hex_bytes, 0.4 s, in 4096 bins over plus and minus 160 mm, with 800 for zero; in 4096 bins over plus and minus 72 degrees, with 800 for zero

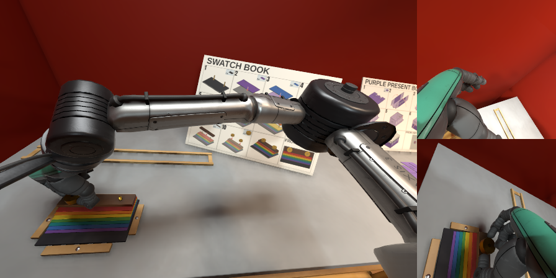R -219 280 152, 1 100 1, -95 1 31, 16, tips 17 25 107, 17 69 108, 6 43 74, -10 40 65, -22 40 57. L -335 -81 -135, 20 36 91, 98 -10 -18, 96, tips 15 12 123, 21 -106 124, 4 -106 125, -13 -107 122, -28 -104 102. Base. Head -20 14. Camera 305, 7 57 82, 99 -13 0

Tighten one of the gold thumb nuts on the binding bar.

819821807807801350D5B80080080080080080080080080080180180F800800800800800800800800800000800800800800800800800800800800800800800800800800800800800800
